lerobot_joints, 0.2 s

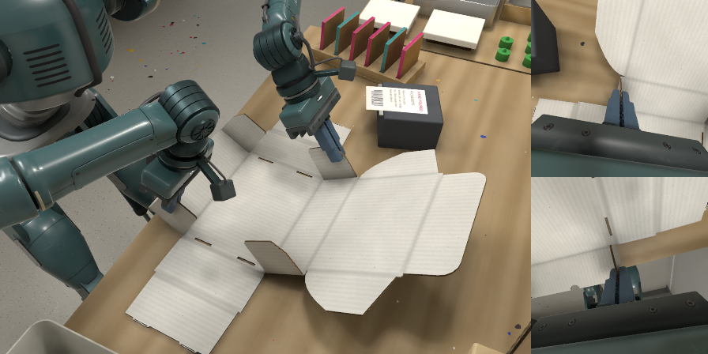R joints 96 33 -93 101 -69 96 -112, 388 -111 77, -29 -1 -96, 2 -100 0, 3. L joints 102 32 -105 101 66 -70 76, 565 118 79, 55 2 -84, 2 -100 -1, 3. Torso joints 294. Base. Camera 777 -486 660, -35 61 -71, 87 50 0
{"right_j1.pos": 96.1, "right_j2.pos": 33.0, "right_j3.pos": -92.7, "right_j4.pos": 101.5, "right_j5.pos": -69.4, "right_j6.pos": 96.2, "right_j7.pos": -112.0, "right_grip.pos": 3, "left_j1.pos": 102.2, "left_j2.pos": 32.3, "left_j3.pos": -104.8, "left_j4.pos": 101.3, "left_j5.pos": 65.7, "left_j6.pos": -70.4, "left_j7.pos": 76.3, "left_grip.pos": 3, "t1.pos": 293.7, "forward.pos": 0.0, "left.pos": 0.0, "turn_left.pos": 0.0}

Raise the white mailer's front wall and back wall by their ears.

{"right_j1.pos": 95.2, "right_j2.pos": 31.1, "right_j3.pos": -93.1, "right_j4.pos": 95.8, "right_j5.pos": -69.2, "right_j6.pos": 97.1, "right_j7.pos": -115.3, "right_grip.pos": 3, "left_j1.pos": 102.7, "left_j2.pos": 34.1, "left_j3.pos": -106.1, "left_j4.pos": 109.1, "left_j5.pos": 58.7, "left_j6.pos": -70.7, "left_j7.pos": 83.3, "left_grip.pos": 3, "t1.pos": 292.0, "forward.pos": 0.0, "left.pos": 0.1, "turn_left.pos": 0.0}
